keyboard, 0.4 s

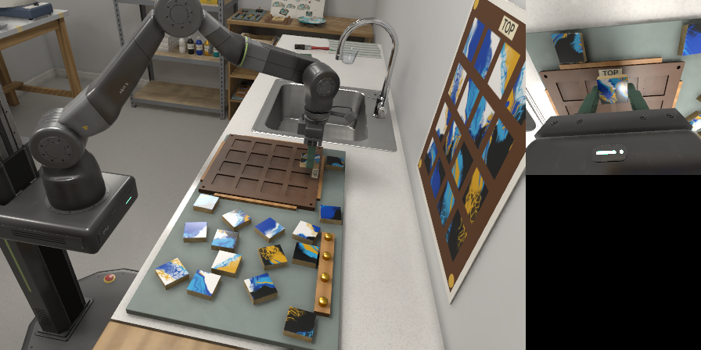R 161 560 881, 0 100 0, -18 0 -98, 51. Base. Camera 642, 3 58 82, 100 -5 0

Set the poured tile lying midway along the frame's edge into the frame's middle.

> a97 f2 w46 e1 x11
